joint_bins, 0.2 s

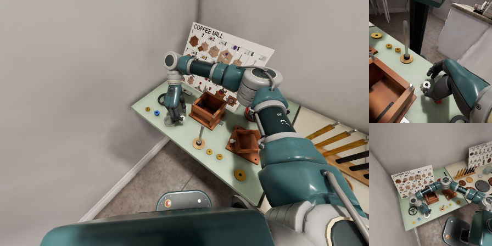R joints 83 16 -92 68 121 -106 -88, 472 -17 52, -17 -29 -94, -87 49 1, 34, tips 15 22 124, 24 71 126, 6 71 125, -10 41 65, -22 39 59. Torso joints 568. Base. Camera 124 -7 516, 54 -4 -84, -7 -100 0

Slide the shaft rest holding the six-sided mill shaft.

128 128 128 128 128 128 128 90 128 128 128 128 128 128 128 128 128 128 127 128 128 128 129 128 128 128 128
